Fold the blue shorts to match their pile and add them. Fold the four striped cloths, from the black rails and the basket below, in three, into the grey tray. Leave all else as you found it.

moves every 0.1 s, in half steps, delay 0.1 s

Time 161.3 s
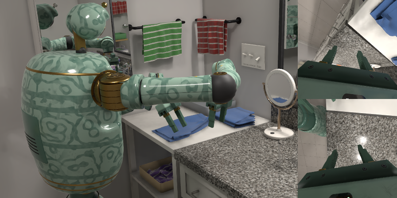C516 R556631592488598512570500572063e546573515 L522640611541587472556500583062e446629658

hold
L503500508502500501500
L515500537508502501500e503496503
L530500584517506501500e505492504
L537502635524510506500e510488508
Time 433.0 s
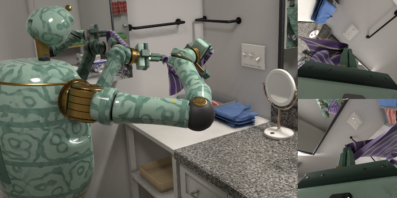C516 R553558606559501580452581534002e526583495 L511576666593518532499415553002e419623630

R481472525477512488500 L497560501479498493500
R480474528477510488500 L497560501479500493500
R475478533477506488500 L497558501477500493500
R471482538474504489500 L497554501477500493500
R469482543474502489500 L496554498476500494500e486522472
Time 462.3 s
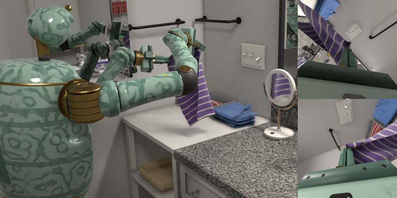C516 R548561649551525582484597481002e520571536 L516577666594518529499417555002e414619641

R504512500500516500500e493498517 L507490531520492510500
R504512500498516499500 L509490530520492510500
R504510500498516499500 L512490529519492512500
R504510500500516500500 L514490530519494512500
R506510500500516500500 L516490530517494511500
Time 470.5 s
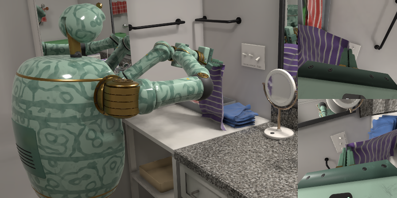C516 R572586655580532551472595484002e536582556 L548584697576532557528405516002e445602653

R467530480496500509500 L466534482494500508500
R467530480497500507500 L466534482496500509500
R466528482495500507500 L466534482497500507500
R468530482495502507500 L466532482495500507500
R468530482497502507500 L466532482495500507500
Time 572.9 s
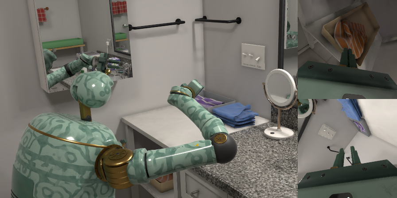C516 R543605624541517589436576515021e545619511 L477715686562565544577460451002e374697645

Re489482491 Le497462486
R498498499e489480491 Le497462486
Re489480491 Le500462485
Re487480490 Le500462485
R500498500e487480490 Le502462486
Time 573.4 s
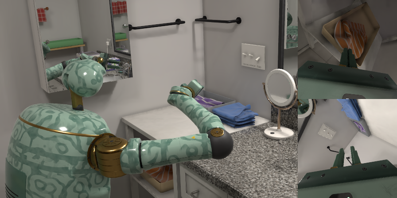C516 R543605624541517589436576515021e542614508 L476715686562565544577460450002e373686641

Re486480492 L499498497e504462486
Re486480492 Le504462486
Re486480492 Le505462487
Re486480492 Le507462488
Re486480492 Le507462488
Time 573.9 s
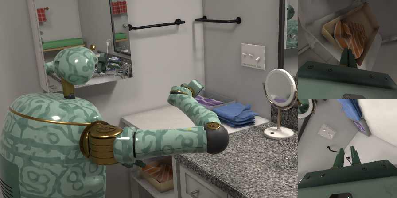C516 R543605624541517589436576515021e538608506 L476715686562565544577460450002e374676637

R498498499e487482495 Le509462489
Re487482495 L499498497e511462489
Re485480494 Le511460489
Re485480494 Le514460488
Re485480494 Le515458489
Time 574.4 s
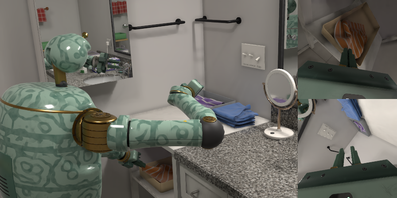C516 R543605624541517589436576515021e534603504 L476715685562565544577460451002e376665634

R500498500e484480496 Le517458490
Re486480496 Le519458491
R498498499e486480496 Le522458490
Re486484496 Le521462491
R499498497e488486497 L501498498e518468492
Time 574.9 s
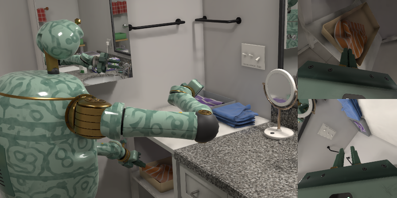C516 R543605624541517589437576515021e530597503 L476715686562565544577460451002e381653631

Re490488498 Le518472494
Re492488499 Le515474495
Re492490499 L498496499e515474495
Re492490499 L498496499e515476495
R498496499 Le514480497
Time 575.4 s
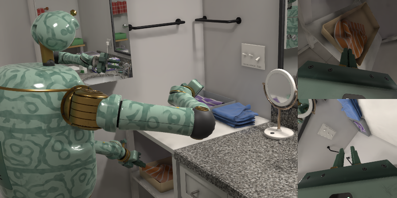C516 R543605624541517589436576515021e528594503 L476715686562565544577460451002e386645630

hold
Re496496498 Le510488498
L500496500
R501494498502500501500
L498500499
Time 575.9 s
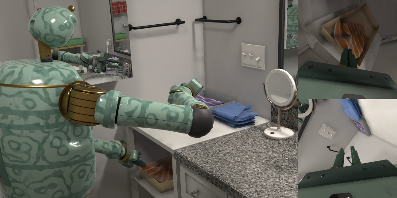C516 R542605624541517589436576515021e527593503 L476714685562565544577460450002e389641629

R500498500
hold
hold
hold
R499498497 L490488492499500497500
R498498495501500503503 L482476482498498495500
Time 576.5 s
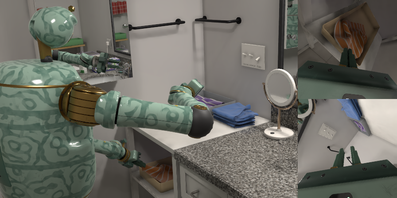C516 R543605624541517590436575515021e527593503 L476714685562565544577460451002e389641629

R496496490503500503500 L474464474499498493500
R496496490503500503500 L469454470499498491500
R496498490502500505500 L468446467500498489500
R496498490504500506500 L474440470498498488500
R496498488505500504500 L487436475498500488500e453502483
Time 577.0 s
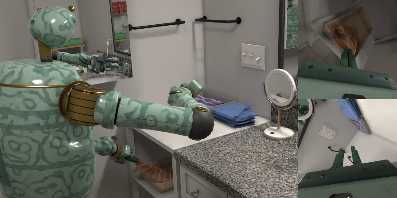C516 R542605621541517590433572517024e527594500 L469703677566561544575454452002e372645624

R496500488505498504500 L496434479499500491500
R494500489505498504500 L501430483499500491500
R492500488505500504500 L502428486499502491500
R494498489503500503500 L504426486499502491500
R494500489503500503503 L505424487499502491500
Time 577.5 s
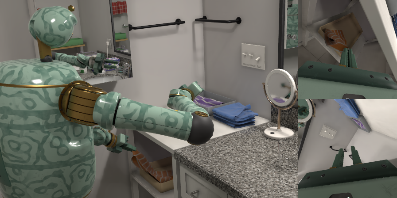C516 R540605618539515591430569519024e526596497 L468684672571556543571448453002e362645622

R494500489505500504500 L505424487499502491500e488496502
R494500489505500504500 L506424485499502491500
R491500490505500504500 L509424484499500493500
R491500490503500503500 L511426483497500492500
R495498491503498503500 L512428481495502491500
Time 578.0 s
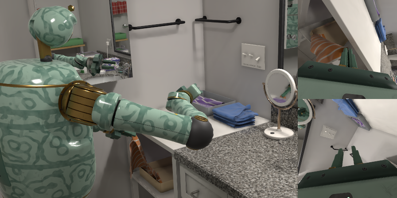C516 R538605615539513591428565522027e525598494 L470664668575551542566442453002e359644624

R493500491505498504500 L514430478493502491500
R491500490505500504500 L515432474491502490500e517502501
R493500491505500504500 L519432471491502490500
R495500491505498504500 L519432469491502490500
R492500492503498503503 L519432469491502490500
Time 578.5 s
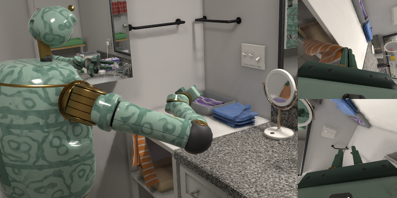C516 R537605613538511592425561524027e524600491 L474645661580547537560433456002e363644625

R492500492503498503500 L519434469490502492500
R492500492505500504500 L522432468490502492500e545506497
R492500492505500504500 L522432468491500490500
R494500493505498504500 L520432472491500490500
R493500495505498504500 L517432475490502492500
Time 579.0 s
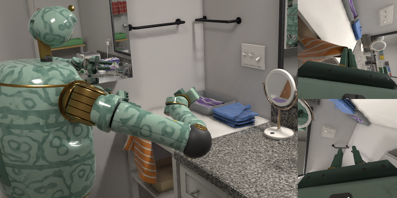C516 R535606611536509593422558525030e523602489 L480627652584543533553425462002e373645625

R492500494 L516430476490500492500
R492500494505500504500 L515428480489498489500e559494499
R493500495507498505500 L516424483490496487500e563492494
R493500497505498504500 L517424485490494487500e568486493
R493502495505498504500 L517424485489492489500
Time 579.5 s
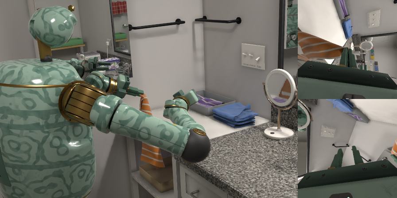C516 R533606610535506594420553526030e522605487 L484607647588538530546417470002e388643626

R492502494505498504500 L515424485489492489500
R492502494505500504500e496506494 L517424485489492489500
R493500497506500502500 L517424490489494489500
R494500498506498502500 L518428492489494489500
R494502498507498505500 L518430494489492489500e566464488
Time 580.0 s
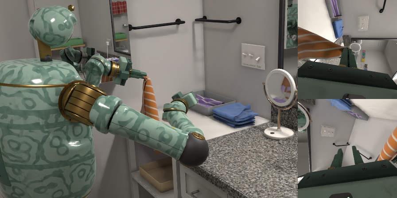C516 R531607609534503594418549528030e520607485 L489586643589532533539410482002e408636625

R495502496507498505503 L517432496489492489500e564464487
R493500495505498504500 L519436501491494490500e554462494
R494500498505498504500 L522438505491494490500
R494500500505498504500 L528440510493494491500
R494500498507498505500 L538444514494496493500
